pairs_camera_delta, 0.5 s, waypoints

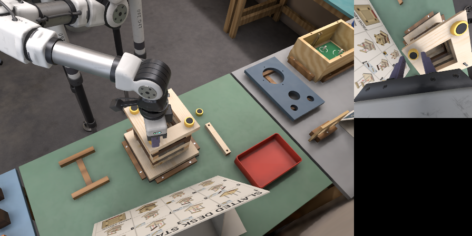R -63 47 709, -6 56 83, -21 -82 53, 42. Base. Camera 841, 6 -56 -83

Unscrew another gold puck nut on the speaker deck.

position x=-2 y=+10 z=+16 rotation rx=+0.0 ry=+0.2 rz=+0.2 grip=-40 | base forward=+0 left=+0 turn_left=+0.0
